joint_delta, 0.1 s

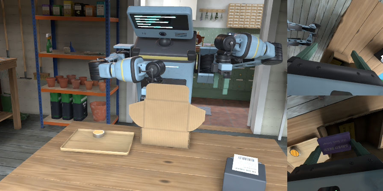R joints 117 11 -82 87 88 -97 77, 507 2 115, 0 0 -100, 3 100 0, 93. L joints 151 63 -99 123 113 -99 -15, 392 288 230, -2 0 -100, 97 26 -2, 110. Torso joints 380. Camera 1634 141 513, -95 -16 -26, -17 98 3

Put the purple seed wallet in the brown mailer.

R498431501428490506486498 L500499500500500500501500
